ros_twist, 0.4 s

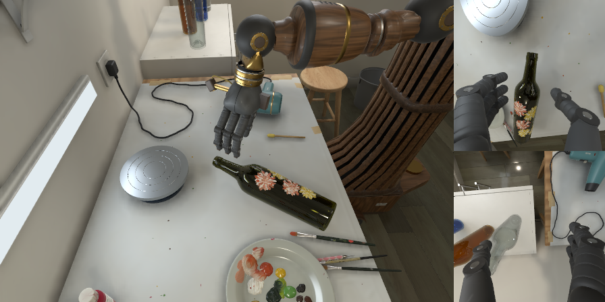R 700 -237 314, 0 0 -100, 0 100 0, 126, tips 0 -75 145, 23 74 147, 0 74 147, -23 74 147. L 602 396 88, 16 17 -97, -51 -83 -23, 73, tips 0 46 145, 23 -45 147, 0 -45 147, -23 -45 147. Camera 625 838 516, 1 -69 -73, -100 2 -3

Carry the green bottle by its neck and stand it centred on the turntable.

right_twist: {linear: {x: 0.000, y: 0.000, z: 0.000}, angular: {x: 0.00, y: 0.00, z: 0.00}}
right_gripper: {position: 0.126}
right_thumb: {thumb_x: 0.000, thumb_y: 0.000, thumb_z: 0.000}
right_index: {index_x: 0.000, index_y: 0.000, index_z: 0.000}
right_middle: {middle_x: 0.000, middle_y: 0.000, middle_z: 0.000}
right_ring: {ring_x: 0.000, ring_y: 0.000, ring_z: 0.000}
left_twist: {linear: {x: 0.024, y: -0.013, z: -0.020}, angular: {x: 0.07, y: 0.01, z: -0.07}}
left_gripper: {position: 0.074}
left_thumb: {thumb_x: 0.000, thumb_y: 0.000, thumb_z: 0.000}
left_index: {index_x: 0.000, index_y: 0.000, index_z: 0.000}
left_middle: {middle_x: 0.000, middle_y: 0.000, middle_z: 0.000}
left_ring: {ring_x: 0.000, ring_y: 0.000, ring_z: 0.000}
